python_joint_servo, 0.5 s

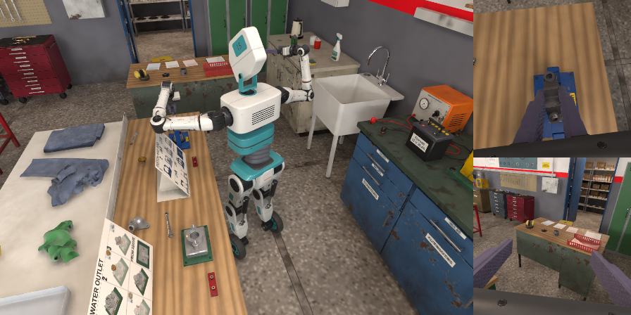R joints 9 67 66 118 -94 89 10, 390 -495 563, 98 8 -19, 7 -100 -6, 128. L joints 84 56 -68 98 -98 80 19, 575 255 267, 42 -21 -88, -39 -92 3, 22. Torso joints 398. Base. Camera -1095 954 1235, 63 -46 -62, -61 -79 -2
right.servo_j([0.162, 1.166, 1.159, 2.068, -1.649, 1.552, 0.169])
right.gripper.move(0.128)
left.servo_j([1.461, 0.970, -1.190, 1.719, -1.719, 1.396, 0.336])
left.gripper.move(0.022)
torso.move(0.398)
base.move(0.000, 0.000, 0.000)

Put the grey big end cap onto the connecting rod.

right.servo_j([0.162, 1.164, 1.160, 2.069, -1.649, 1.553, 0.167])
left.servo_j([1.449, 0.984, -1.250, 1.755, -1.747, 1.331, 0.317])
left.gripper.move(0.000)
